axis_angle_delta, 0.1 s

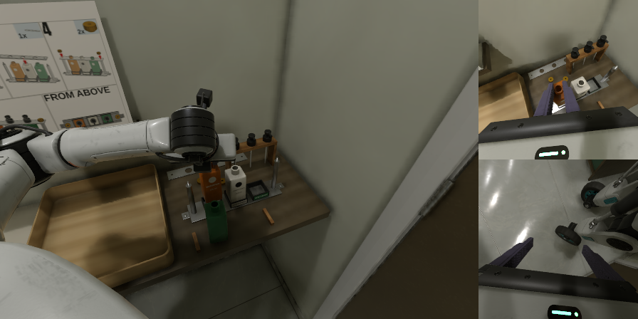R -136 -317 484, 2 35 -94, 89 42 18, 128. L 477 349 991, 52 39 -76, 59 -81 -1, 22. Base. Head 32 40. Camera 142 45 1369, 65 41 -64, 53 -85 0

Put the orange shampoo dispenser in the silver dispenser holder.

left position: 0.0 0.0 0.0; gripper: 0.0
base: 0.0 0.0 0.0
